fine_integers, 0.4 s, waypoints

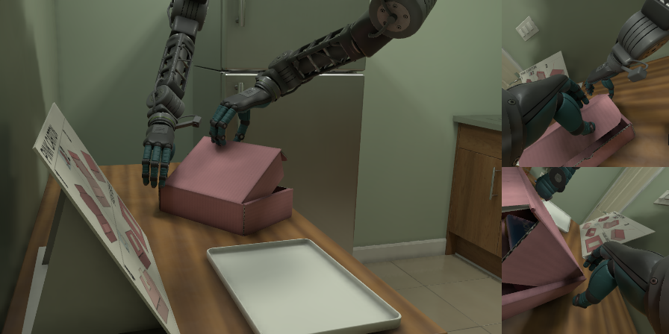R 223 -88 66, 16 25 -96, 29 91 29, 66, tips 15 6 125, 21 87 126, 4 87 125, -13 87 122. L 70 -88 155, 28 -7 -96, -91 -32 -25, 40, tips 14 -19 124, 21 -74 125, 4 -74 125, -12 -75 121. Base. Camera 456 1029 365, -36 -90 -23, -93 37 2
22323,-8846,6559,4709,29583,4179,6550,1461,640,12489,2101,8689,12575,437,8692,12526,-1288,8718,12189,7021,-8816,15525,-24321,17627,-4148,4013,1426,-1907,12422,2139,-7429,12534,402,-7411,12532,-1225,-7517,12138,0,0,0

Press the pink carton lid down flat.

20907,-9408,4742,4663,29588,4120,6570,1468,650,12492,2098,8734,12574,441,8710,12528,-1282,8653,12171,7519,-8631,14532,-23831,17371,-4452,3942,1427,-1949,12465,2142,-7435,12532,405,-7418,12529,-1222,-7524,12134,-4,-6,3
